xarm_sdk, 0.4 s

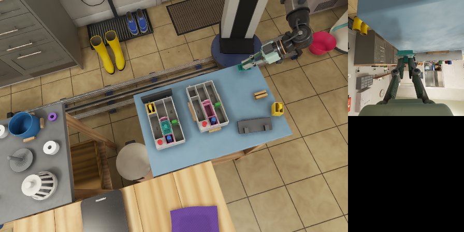R 628 -125 61, 15 -79 -59, 98 19 0, 10. Base. Camera 1183 -360 882, -34 -9 -94, -7 100 -7
arm.set_servo_cartesian([627.7, -124.7, 61.5, -179.8, 53.7, 101.1])
arm.set_gripper_position(91)
base.move(0.0, 0.0, 0.0)

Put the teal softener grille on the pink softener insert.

arm.set_servo_cartesian([656.1, -146.6, 164.4, -180.3, 53.7, 118.3])
arm.set_gripper_position(0)
base.move(0.1, -0.1, 0.0)
